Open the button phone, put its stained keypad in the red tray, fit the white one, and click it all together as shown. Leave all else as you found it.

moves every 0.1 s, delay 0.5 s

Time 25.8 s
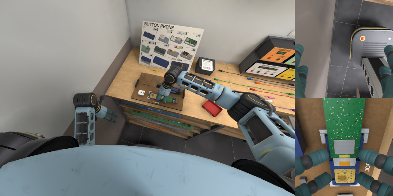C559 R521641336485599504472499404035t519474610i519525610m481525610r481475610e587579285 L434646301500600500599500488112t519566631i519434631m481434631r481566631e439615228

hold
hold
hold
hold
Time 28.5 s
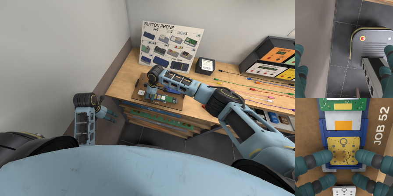C559 R506645340491600503472500404026t519479609i519521609m481518608r481482608e569580291 L434646301500600500599500488112t519566631i519434631m481434631r481566631e439615228

hold
hold
R500499499
hold
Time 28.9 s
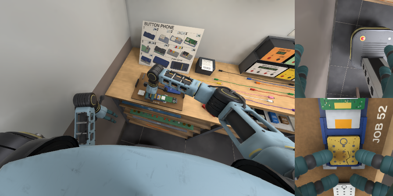C559 R505643340491600503472500404026t519479609i519521609m481515606r481485607e570579291 L434646301500600500599500488112t519566631i519434631m481434631r481566631e439615228

R502499498
R510494496
R522489493500501499500
R539487490500504499500e538494493
R553490486499508499500e549494486
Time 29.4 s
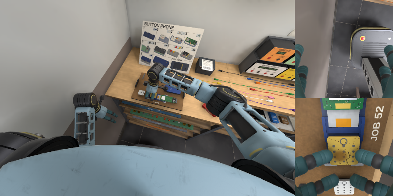C559 R506642340491600503472500404026t519479609i519521609m481515606r481485607e570579291 L434646301500600500599500488112t519566631i519434631m481434631r481566631e439615228

R563494484499511500500
R568497483499513500500
R570499483499514500500
R570500482499515500500
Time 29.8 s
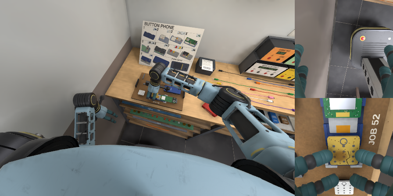C559 R509640339491600503472500404026t519479609i519521609m481515606r481485607e573579291 L434646301500600500599500488112t519566631i519434631m481434631r481566631e440615228

R570501482499515500500
R570500482500515500500
R570500482500514499500
R570500483500514499500
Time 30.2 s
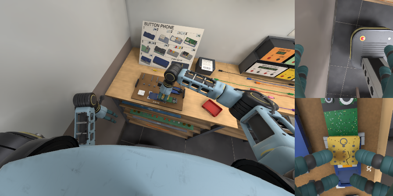C559 R528638335492600504461501408026t519479609i519521609m481515606r481485607e589577285 L434646301500600500599500488112t519566631i519434631m481434631r481566631e439615228

R570501482499514499500
R570500483499515500500
R569500482499515500500
R569499483500515500500
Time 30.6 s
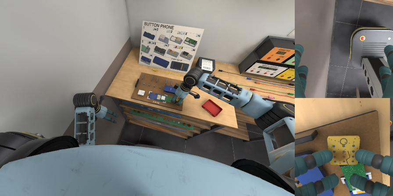C559 R550638329492600506446500416026t519479609i519521609m481515606r481485607e606575273 L434646301500600500599500488112t519566631i519434631m481434631r481566631e439615228

R568500483500514499500
R565500484500513499500
R552506487500511499500
R535511491500508500500
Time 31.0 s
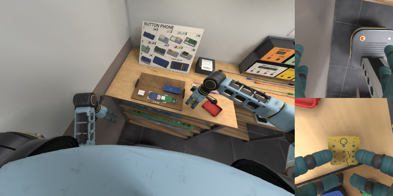C559 R573638324493600506434500425026t519479609i519521609m481515606r481485607e617570260 L434646301500600500599500488112t519566631i519434631m481434631r481566631e439615228

R519511495
hold
hold
R499500498500500499500
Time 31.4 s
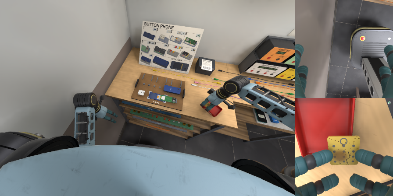C559 R594638319494600507423500436026t519479609i519521609m481515606r481485607e624564247 L434646301500600500599500488112t519566631i519434631m481434631r481566631e439615228

hold
hold
hold
hold
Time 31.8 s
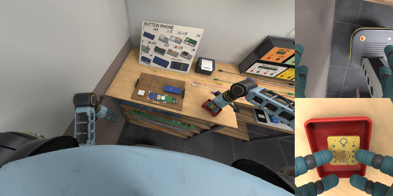C559 R601642318494600508420500440026t519479609i519521609m481515606r481485607e625563244 L434646301500600500599500488112t519566631i519434631m481434631r481566631e439615228

hold
R498499500
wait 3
R500504500500499500500
R502508500499499500500
